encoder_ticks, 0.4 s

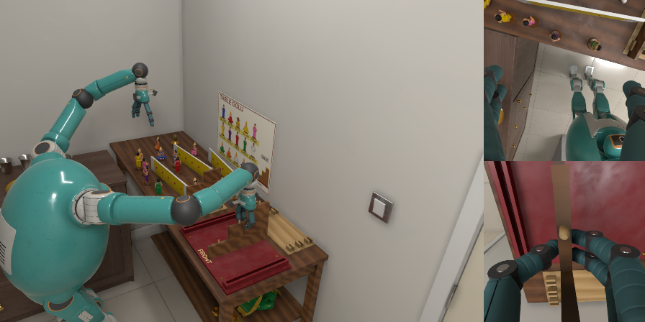R joints 95 90 -73 77 102 -94 -68, 501 -494 1022, 1 0 -100, 22 98 0, 5, tips 0 -11 144, 12 11 146, -12 11 146. L joints 131 64 -77 71 -67 115 -49, 505 233 1236, 0 0 -100, 0 -100 0, 126, tips 0 75 145, 12 -74 147, -12 -74 147. Torso joints 451. Base. Camera -378 -1313 1907, 64 62 -45, 72 -69 5
3130,3070,1218,2924,3208,984,1278,5,0,-11,144,12,11,146,-12,11,146,3537,2771,1171,2854,1288,3355,1495,126,0,75,145,12,-74,147,-12,-74,147,451,0,0,2048

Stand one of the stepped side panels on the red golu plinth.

3097,3107,1228,2843,3206,979,1157,0,0,17,128,12,-11,135,-12,-11,135,3536,2771,1170,2854,1288,3355,1495,126,0,75,145,12,-74,147,-12,-74,147,451,0,0,2048
